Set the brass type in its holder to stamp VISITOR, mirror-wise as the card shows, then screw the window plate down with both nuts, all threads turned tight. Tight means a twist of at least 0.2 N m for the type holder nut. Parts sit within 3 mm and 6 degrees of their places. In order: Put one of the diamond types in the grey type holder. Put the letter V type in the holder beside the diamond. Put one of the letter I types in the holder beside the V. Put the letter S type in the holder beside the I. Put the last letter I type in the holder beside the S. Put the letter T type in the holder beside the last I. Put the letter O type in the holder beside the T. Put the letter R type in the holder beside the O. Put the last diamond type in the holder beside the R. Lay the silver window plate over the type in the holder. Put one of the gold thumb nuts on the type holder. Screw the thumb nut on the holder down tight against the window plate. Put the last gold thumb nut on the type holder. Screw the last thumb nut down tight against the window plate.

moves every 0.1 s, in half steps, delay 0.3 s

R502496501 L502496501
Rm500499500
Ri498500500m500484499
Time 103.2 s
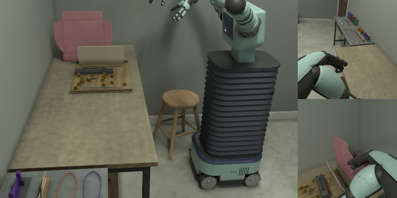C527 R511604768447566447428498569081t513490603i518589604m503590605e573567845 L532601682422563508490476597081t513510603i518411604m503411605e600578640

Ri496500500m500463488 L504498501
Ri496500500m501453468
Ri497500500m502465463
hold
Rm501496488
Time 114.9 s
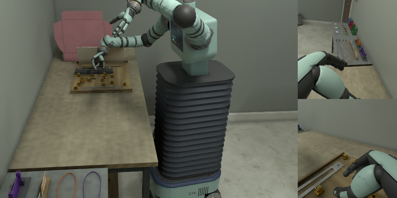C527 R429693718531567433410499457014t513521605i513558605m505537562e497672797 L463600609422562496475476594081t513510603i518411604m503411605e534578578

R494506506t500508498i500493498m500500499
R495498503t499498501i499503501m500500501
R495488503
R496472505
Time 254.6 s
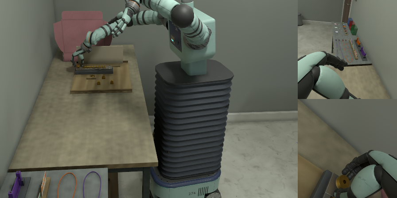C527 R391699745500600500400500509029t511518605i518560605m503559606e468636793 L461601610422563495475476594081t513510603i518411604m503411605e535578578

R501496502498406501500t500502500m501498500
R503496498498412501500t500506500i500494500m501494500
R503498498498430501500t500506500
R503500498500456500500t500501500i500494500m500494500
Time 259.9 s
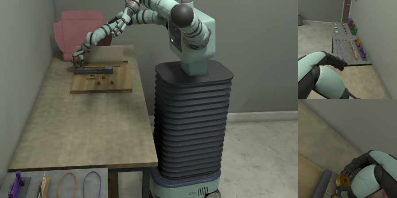C527 R391700746500600499401500510018t511523604i518554605m503553605e467634792 L461601610422563495475476594081t513510603i518411604m503411605e535578578

R502494499501520502500t500501500i500501500m500501500
R502494499500506500500t500499500
R502492499t501499500i500502500m500502500
R502492499502488499500t501498500i500502500m500502500
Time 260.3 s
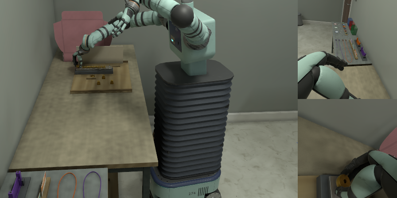C527 R391700746499600500420500560019t511522604i518554606m503553605e463638783 L461601610422563495475476594081t513510603i518411604m503411605e535578578

R503494501502466499500t501498500i500503500m500502500
R503496501499442498500
R504496500499418498500i500502500m500503500e522482547
R504496500500404500500t500501500
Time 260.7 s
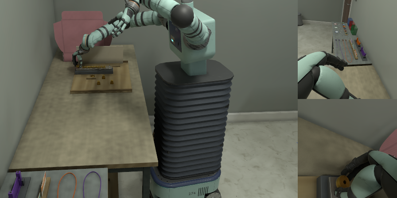C527 R391700745500600500417500555024t511520604i518556606m503556605e463637783 L461601609422563495475476594081t513510603i518411604m503411605e535578578

R504496500498402501500t501501500
R504498502497404499500
R501496502500408500500t501500500
R501496502500410500500m501501500
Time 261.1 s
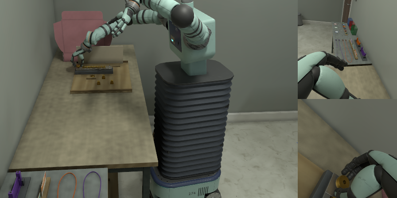C527 R391699745500600501400500505027t512519604i518559606m503558605e467634793 L461601610422563495475476594081t513510603i518411604m503411605e535578578

R500496500498406501500
R502496499498408501500t500504500i499495500m500496500
R504498500498424501500i499494500
R503500498498448501500t500504500i500494500m500495500
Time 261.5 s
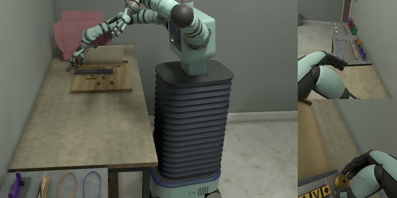C527 R391700746501600501427502432027t513520604i518559606m503559605e469634795 L461601610422563495475476594081t513510603i518411604m503411605e535578578

R503500498500476500500t500499500i500499499m500495500
R504500500500502500500i500499499m500495500
R503498501501530502500t500502500i500496499m500500499
R503498501503554501500t500507499i500494499m500500499
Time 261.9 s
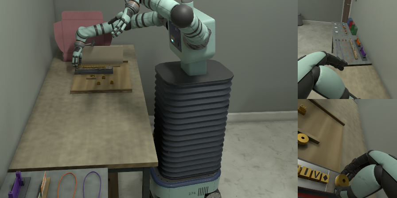C527 R391700746500600500467500406021t513522605i518556606m503555605e465641786 L461601610422563495475476594081t513510603i518411604m503411605e535578578

R503496501502578499500t501510498i500492499m500499499
R503496501500592500500e508448532
R503496498498590501500i499493498
R505498497498586501500m500498499e498490501
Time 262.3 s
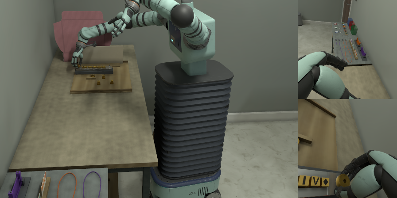C527 R391700745501600501442501418019t512522604i518554605m503553605e468639791 L461601610422563495475476594081t513510603i518411604m503411605e535578578

R502498496498590501500
R501496497498596501500t504507498
R502496499501600502500
R502496499501596502500
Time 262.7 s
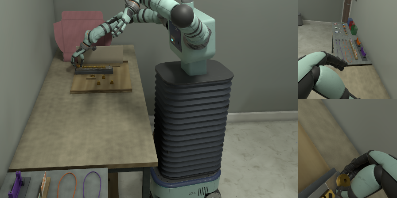C527 R391700745501600500404501473018t511523604i518554606m503553605e469632795 L461601610422563495475476594081t513510603i518411604m503411605e535578578

R501496497501580502500
R501496497502560499500
R503496498502534499500
hold
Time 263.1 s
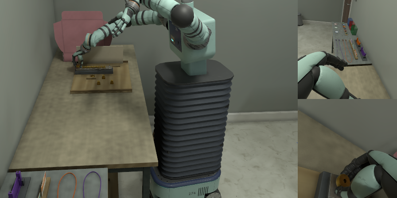C527 R391700746499600499410500543018t512522604i518554605m503553604e465636788 L461601610422563495475476594081t513510603i518411604m503411605e535578578

Rt504509498
hold
Rt504507499i500495499m500499500
R502494499t501502500i500498500
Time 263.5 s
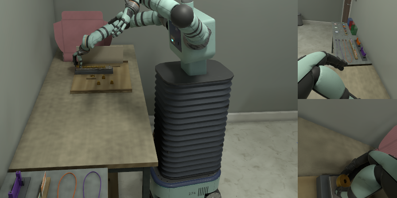C527 R391700746499600500421499561018t511522604i518553605m503553604e462638782 L461601610422563495475476594081t513510603i518411604m503411605e535578578

Rt500499500i500501500m500501500
R501494497t500499500
R503492498499496498500t500498500i500502500m500502500
R504492500500478500500t500498500i500503500m500503500
R503494501500456500500
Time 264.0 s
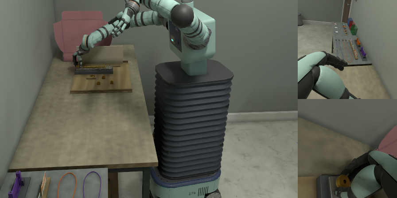C527 R391700746499600500421499561021t511520604i518554606m503553605e462638782 L461601610422563495475476594081t513510603i518411604m503411605e535578578

R503496501499432498500t501500500i500503500m500503500
R504498502500414500500
R503496501500406500500m500502500e521480541
R504496500499406498500
